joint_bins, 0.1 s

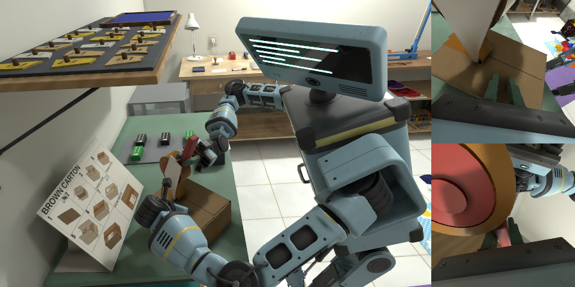R joints 107 40 -109 117 106 38 -57, 493 15 304, 46 85 27, -72 53 -44, 22. L joints 77 27 -55 80 -78 82 -70, 500 51 120, -28 -70 -65, -93 37 -1, 20. Torso joints 448. Base. Camera 325 745 802, 7 -85 -51, -100 -6 -4

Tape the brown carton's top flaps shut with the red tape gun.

128 125 126 133 136 131 109 1 128 128 128 128 128 128 128 47 128 128 128 128
